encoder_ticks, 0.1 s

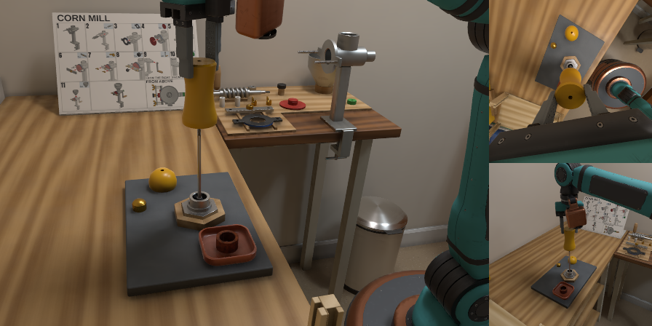R joints -3 4 75 0 101 -135, 677 29 293, 0 0 -100, -68 -74 0, 50. Camera 697 670 454, -13 -88 -45, -99 13 4
2018,2091,2904,2048,3195,514,50

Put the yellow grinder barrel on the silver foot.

2017,2088,2918,2048,3184,514,41
